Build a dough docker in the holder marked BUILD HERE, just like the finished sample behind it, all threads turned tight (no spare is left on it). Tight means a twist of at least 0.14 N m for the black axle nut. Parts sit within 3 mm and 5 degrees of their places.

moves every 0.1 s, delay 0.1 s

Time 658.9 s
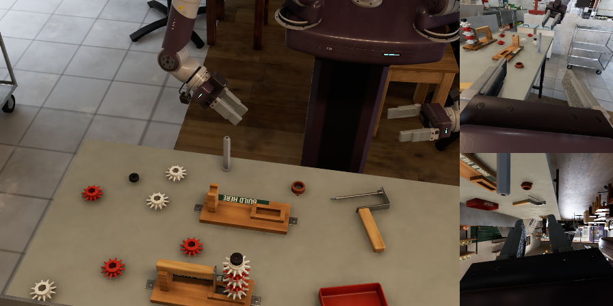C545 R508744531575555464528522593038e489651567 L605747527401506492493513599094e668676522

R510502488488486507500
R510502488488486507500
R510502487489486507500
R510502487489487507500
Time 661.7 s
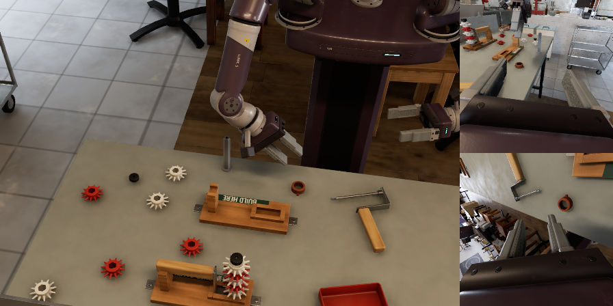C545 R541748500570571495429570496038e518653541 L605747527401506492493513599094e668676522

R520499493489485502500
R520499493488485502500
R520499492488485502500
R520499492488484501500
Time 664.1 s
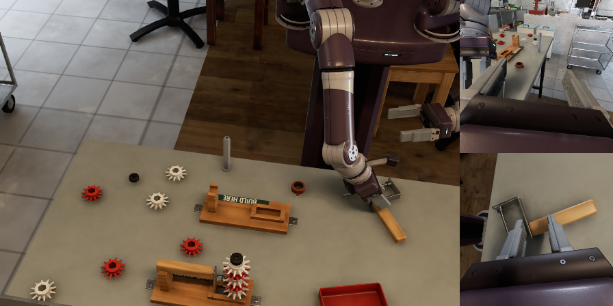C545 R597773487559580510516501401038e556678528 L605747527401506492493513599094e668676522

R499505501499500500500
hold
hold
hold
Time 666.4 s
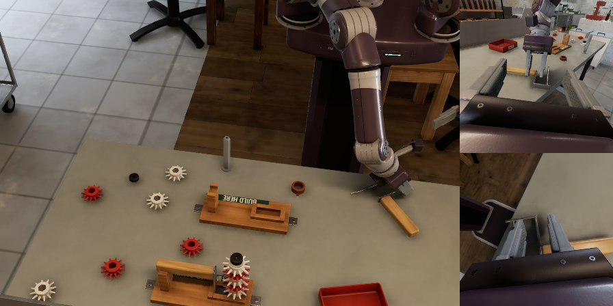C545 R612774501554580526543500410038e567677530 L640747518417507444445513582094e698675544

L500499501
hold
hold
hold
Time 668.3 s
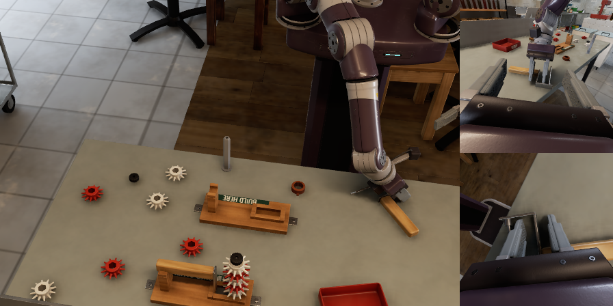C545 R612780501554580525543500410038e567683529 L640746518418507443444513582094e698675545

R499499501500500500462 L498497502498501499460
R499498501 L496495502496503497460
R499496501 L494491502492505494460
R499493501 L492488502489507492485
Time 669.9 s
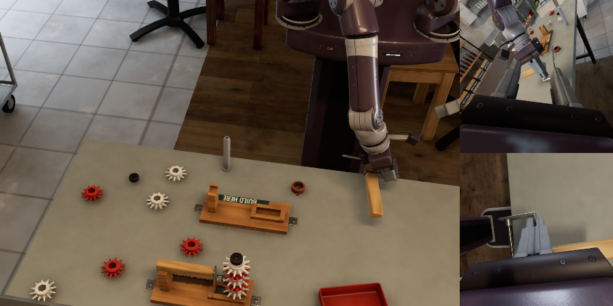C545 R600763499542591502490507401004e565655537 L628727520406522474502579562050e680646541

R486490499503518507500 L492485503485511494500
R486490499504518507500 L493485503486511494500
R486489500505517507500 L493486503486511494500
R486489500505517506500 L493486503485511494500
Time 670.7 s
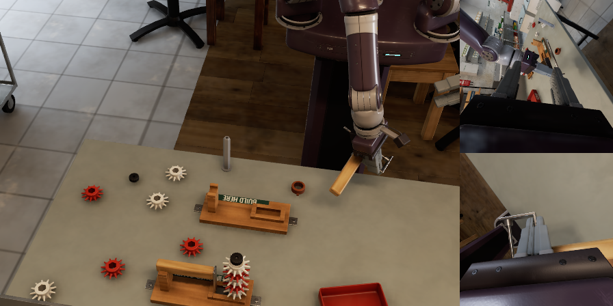C545 R589755498525597499440515422004e563645540 L622715522406532493531594517050e667632545

R486489500506517504500 L493488502486511494500
R486489500506517503500 L493489502485511495500
R486489501507517503500 L494492502485511496500
R487488502508518503500 L494496503485512497500
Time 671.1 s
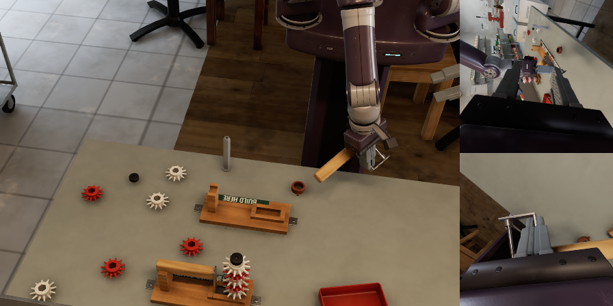C545 R583750498521598502421518442004e561642541 L620711522408539500538592491050e661627548

R488489502508517502500 L494498502486512497500
R488489501507517501500 L494499502486512497500
R487489501507517501500 L494499502486512498500
R487489501507517501500 L494499502486512498500
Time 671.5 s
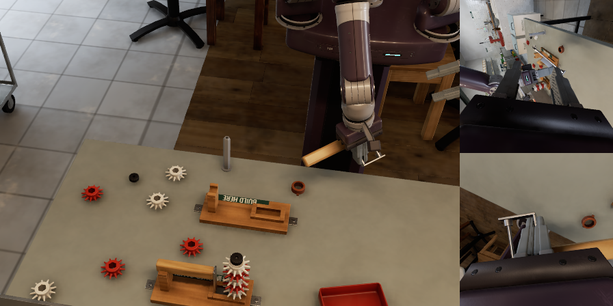C545 R578746498521598508408522467004e557641541 L617711522410543508538586465050e658626548

R487489501508517500500 L494499502485512497500
R488488502508517499500 L494500503485513497500
R488489502507517498500 L495500502486512497500
R489489501507516498500 L495500502487511498500
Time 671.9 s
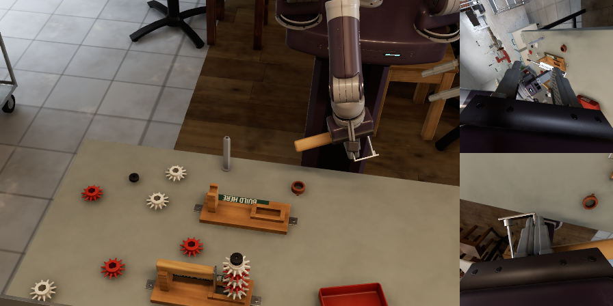C545 R573742498525596513404526494004e553639541 L615711523414549515532574441050e654624549

R493493501505510499500 L497499502492507499500
L498499501
R500499501 L500499501499500500500
hold
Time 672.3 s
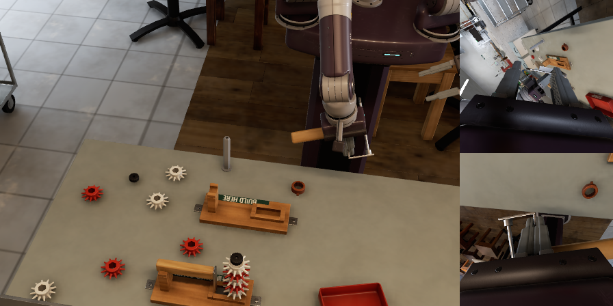C545 R571740498527595515404527504004e551639540 L614711523415551516529569434050e653624549

L500499501
R499498501500502500500 L499499501499501499500
R495494501503508499500 L497499501494505499500
R491490501505514498500 L495500501489510498500
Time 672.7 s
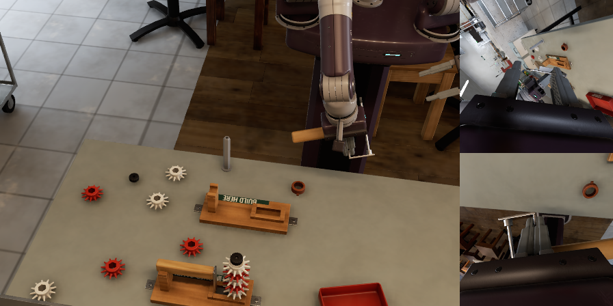C545 R571739498528595515404527509004e550639541 L614711523416552517527566430050e653623549

R489488501506517496500 L494500502487512498500
R488488501507517496500 L494499502486513499500
R488488501507517496500 L494498501486514499500
R489488500506517495500 L495498500486514500500
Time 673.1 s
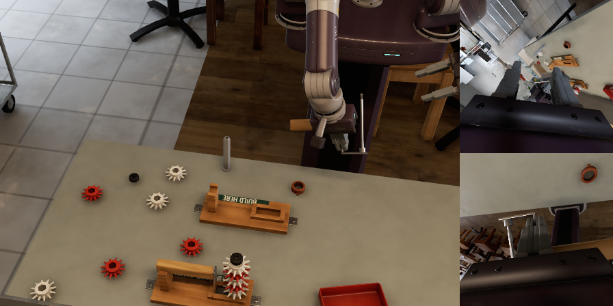C545 R566734498538591515412531535004e545638541 L611711523421557521513550415050e649622550

R490489500505517495500 L495498501487513500500
R491489500505516495500 L495499501487513500500
R493491501504512496500 L495499501487514500500
R495494501502507498500 L495499500487514500500
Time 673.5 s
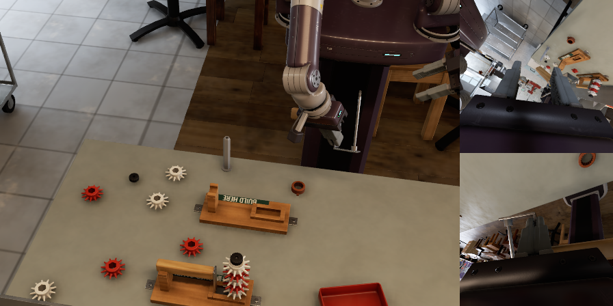C545 R562730497548587512424534556004e540636543 L609711523425562526495533406050e647622551

R497497501501504499500 L495498500486514500500
L495498500486513500500
L495499500487513500500
L495499500487514500500
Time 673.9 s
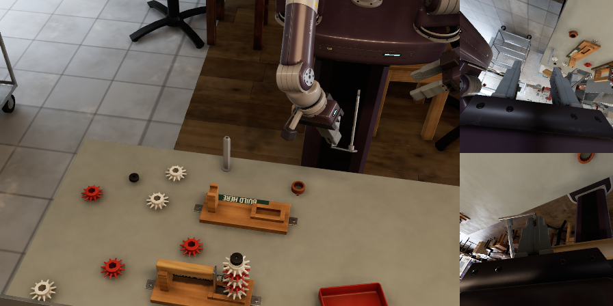C545 R562730497549587511427534559004e539636543 L607711522431567527475513404050e644621552

L495498500487514499500
L495498500487514499500
L495498500488514499500
L495498500488515498500
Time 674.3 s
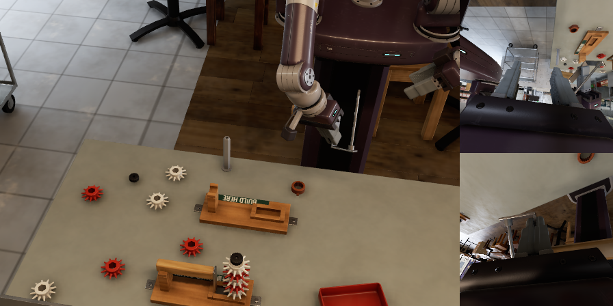C545 R562730497549587511427534559004e539636543 L605710522437573528455496411050e641619554

L495497500489516498500
L494497499489515499500
L494497499488515500500
L494497499488515500500
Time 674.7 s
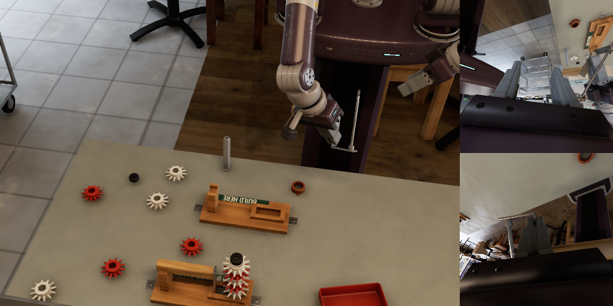C545 R561730497549587511427534559004e539636543 L602710521445579529436483425050e638618556

L494497500488516501500
L494497499489516502500
L494496499489515502500
L493496499489515503500
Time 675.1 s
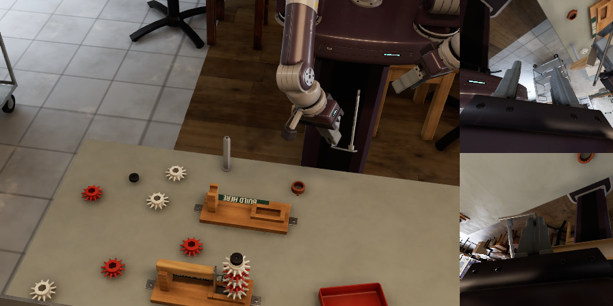C545 R561730497549587511427534559004e539636543 L600708520450582527421470446050e636618558

L493496499489515504500
L493496499489515504500
L493496500490516503500
L493496500490516501500
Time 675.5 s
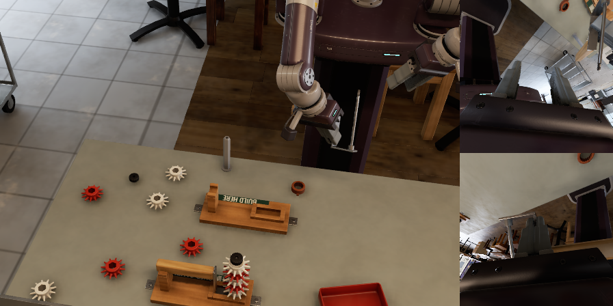C545 R562730497549587511427534559004e539636543 L596707520452584525413459471050e635617559

L493496499490516500500
L493495499490516499500
L492495500490516499500
L492495499490516499500
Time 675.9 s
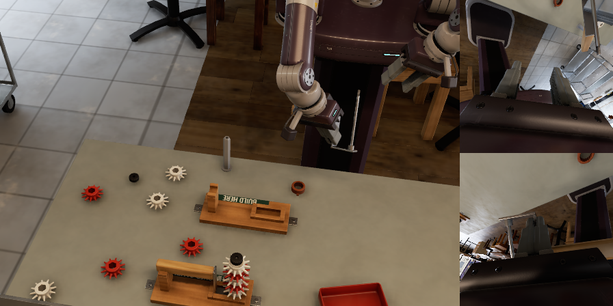C545 R561730497549587511427534559004e539636543 L594706519458588524409458495050e633617560

L492495499489516500500
L493495499490515501500
L496496501494509501500
L499498501
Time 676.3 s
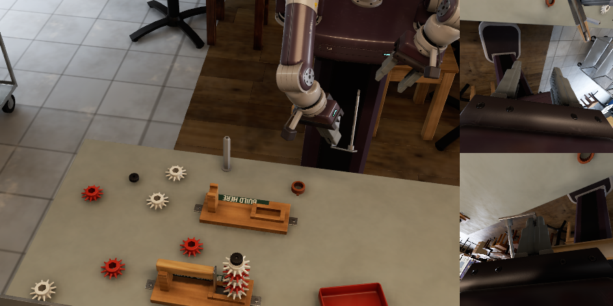C545 R561730497549587511427534559004e539636543 L590704518463591519412459523050e631616563

hold
hold
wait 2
R501499502 L501499502
hold
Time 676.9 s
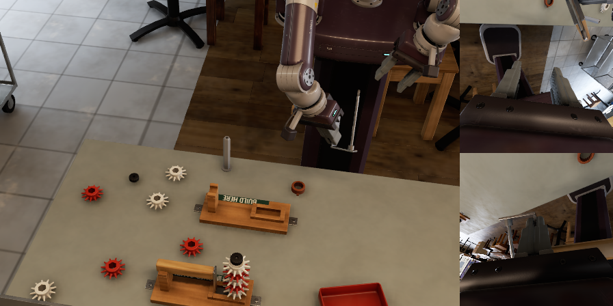C545 R562730497549587511427534559004e539636543 L590704518463591519412459522050e631616563

hold
hold
L497498500496507501500
L493496500492514502500
L491494500490516503500
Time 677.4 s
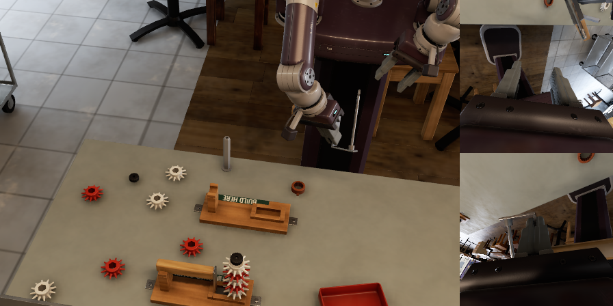C545 R562730498549587511427534559004e539636543 L589703518463591518414459530050e631615564

L491494499490516504500
L491494499490516505500
R501499501 L491494500491516504500
L491493500491516502500
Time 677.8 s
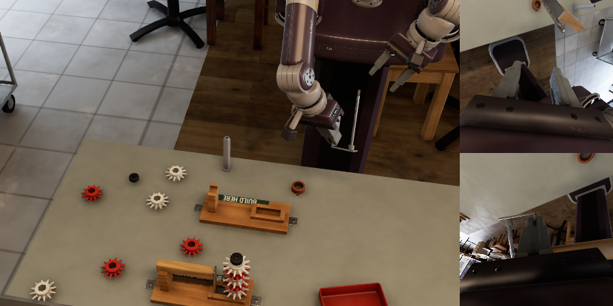C545 R562730498549587511427534559004e539636543 L585701518462591514427460555050e630615565

L491493500491517500500
L490493501491517499500
L490492502490516499500
L490492502490516500500
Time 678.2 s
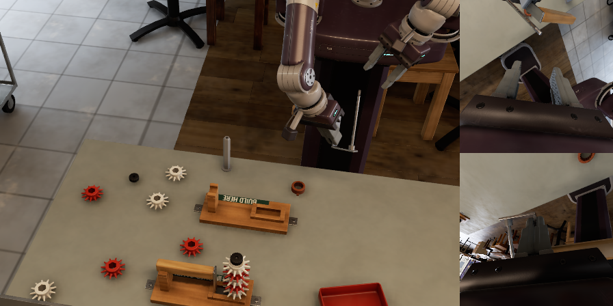C545 R562730497549587511427534559004e539636543 L581698517465593511443470577050e629614567

L490492502490516500500
L490492501490516500500
L490492501491516501500
L490492501491517502500
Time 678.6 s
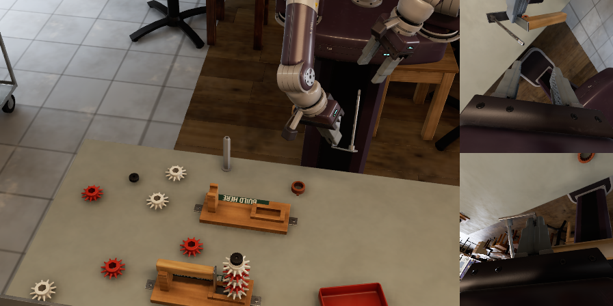C545 R562730498549587511427534559004e539636543 L577695518467594505464482591050e628614569

L489492501491517503500
L489492501491516503500
L489492501491516503500
L489495502491516503500
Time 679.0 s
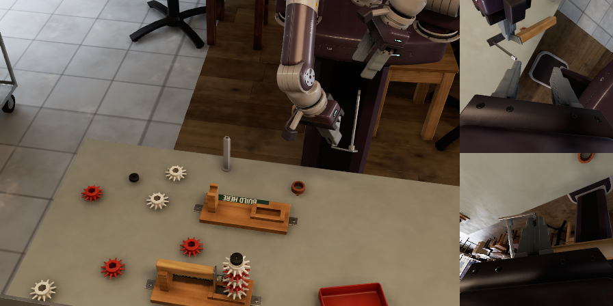C545 R562730498549587511427534559004e539636543 L572692518464593501488494599050e628613571

L489500503491516502500
L489507504491516500500
L489512504490516499500
L489514505490516499500
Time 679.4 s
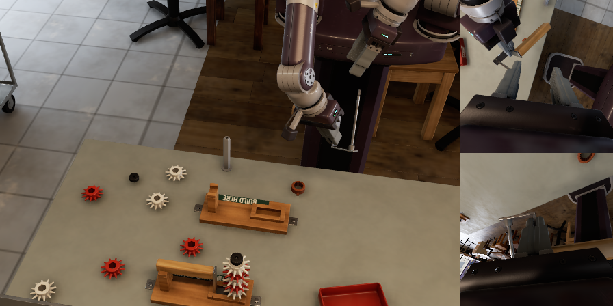C545 R562730498549587511427534559004e539636543 L567694519463593497512508599050e626614571

L489515506490516499500
L489515505489516499500
L489516505489516500500
L488515505490516500500
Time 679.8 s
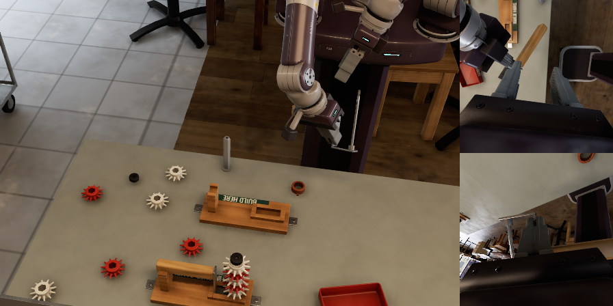C545 R562730498549587511427534559004e539636543 L561701520463593492536522591050e624616571

L489515505490516501500
L488515505490516502500
L488516505490516503500e496509499
Re500502501 L489515505490516503500e496511499
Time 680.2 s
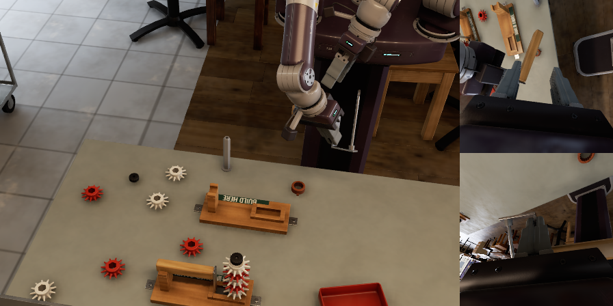C545 R562730498549587511427534559004e539636544 L556708522459590488555535575050e621619570

L490513505491514503500e495508498
L492509504493511503500
L495507503496507502500
L498503502498503501500
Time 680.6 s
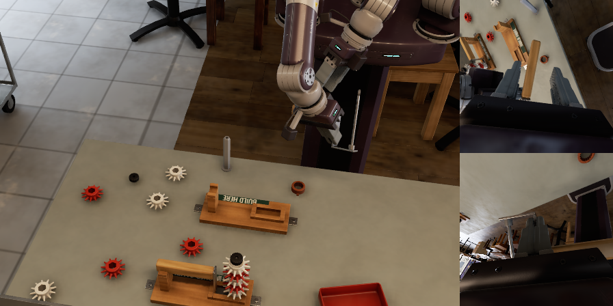C545 R562730498549587511427534559004e539636544 L551713523453587486567546559050e619622570

hold
hold
L497503501
L493508500
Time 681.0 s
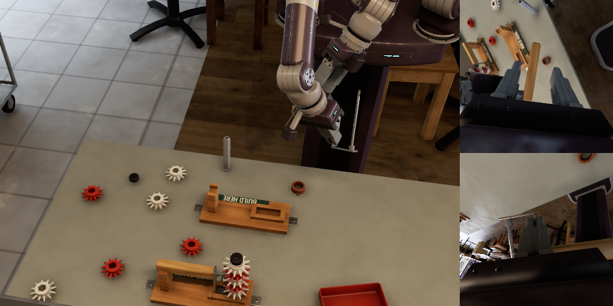C545 R562730498549587511427534559004e539636544 L551714524452587485567547557050e619622570

L488516498
L484521497
L485522497
L488519498499501501500
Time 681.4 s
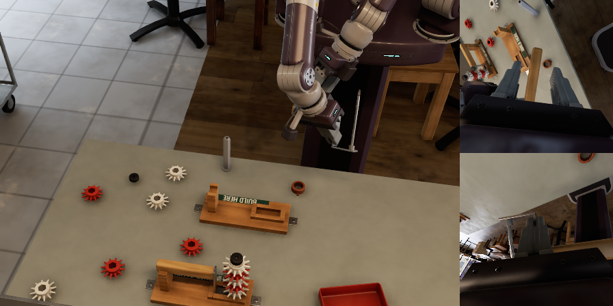C545 R562730498549587511427534559004e539636544 L545722522453587486567546558050e612627565

L492513499
L496508500
hold
L500500500
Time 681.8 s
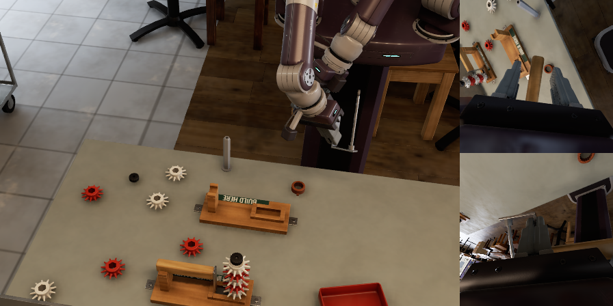C545 R562730498549587511427534559004e539636544 L542727522452586485568547557050e609631563

hold
hold
L501499502500499500460
L501499502500499500460
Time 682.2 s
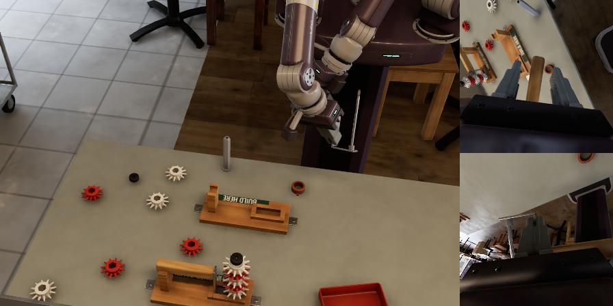C545 R562730498549587511427534559004e539636544 L542727521452586485567548557049e609631563

L500499501500500500464
hold
hold
L501499501
hold
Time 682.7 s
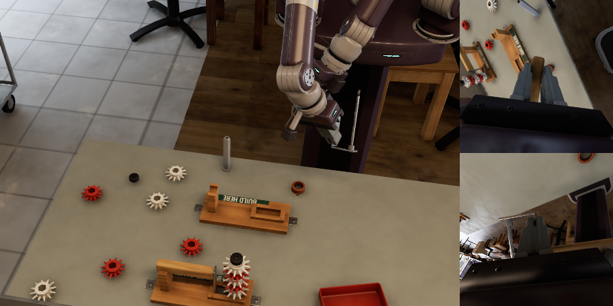C545 R562730498549587511427534559004e539636543 L542727521452586485567547557019e609631563

hold
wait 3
R501499501500500500533
hold
hold
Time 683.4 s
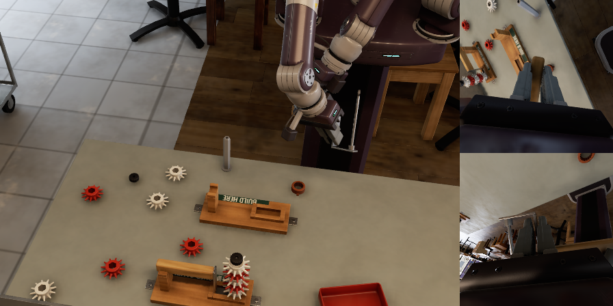C545 R562730498549586511427534559037e539636543 L542727521452586485567547557019e609631563

hold
R500499501
R499496501
R497492501
R492483499
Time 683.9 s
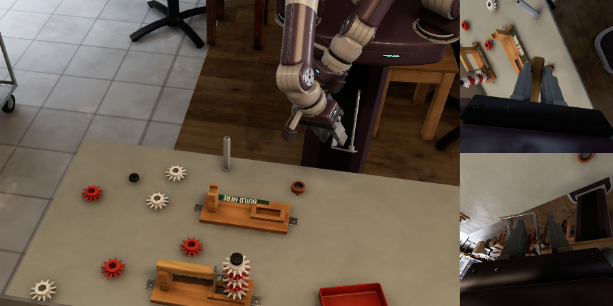C545 R561729498549586511427534559037e539636544 L541727521452586485567547557019e609631563

R486475498
R482471499499499501500
R480473502497498503500
R479483508495496507500
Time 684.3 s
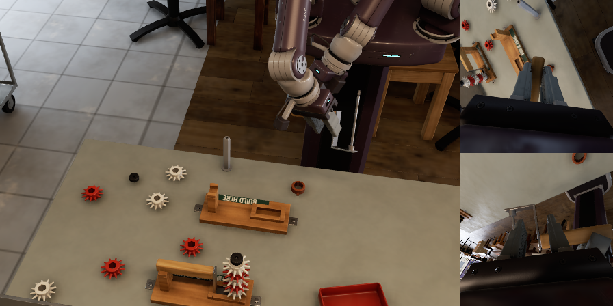C545 R556721497548587510426534558037e537633547 L541727521452586485567547557019e609631563

R479493514492493510500
R479501518490492512500
R479504520489492512500
R479505520488491512500
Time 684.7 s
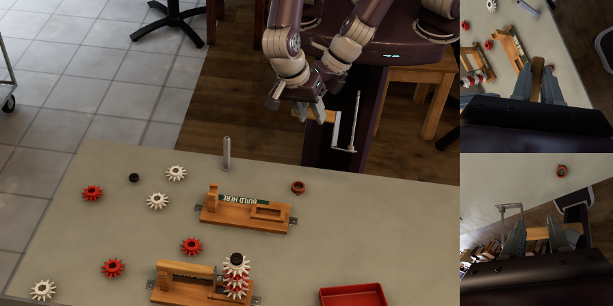C545 R545717503534594502417529547037e537623558 L541727521452586485567547557019e609631563

R479504520487491512500
R479504520487491512500
R479504520487492511500
R480504519486492510500
